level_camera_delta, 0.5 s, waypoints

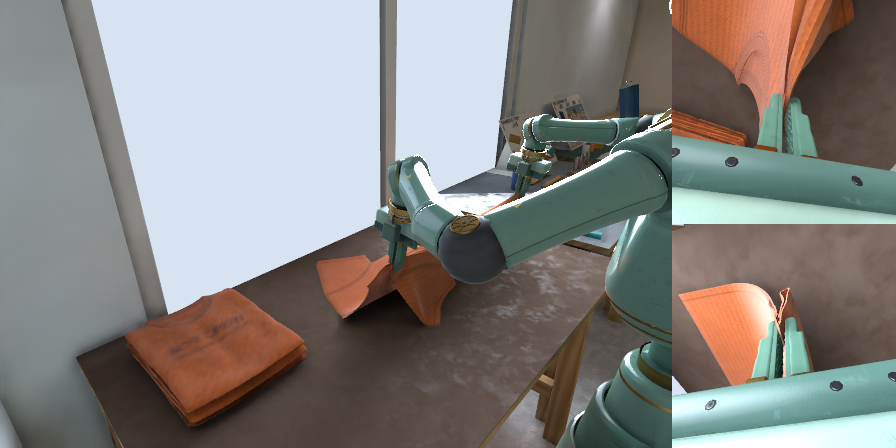R 559 445 1231, -10 99 12, 68 16 -71, 5. L 112 444 812, -11 99 12, 69 16 -71, 5. Base. Camera 632, -2 39 92, 100 5 0

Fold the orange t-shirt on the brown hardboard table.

R490457511508500507495 L489456511507500508495 B500500500
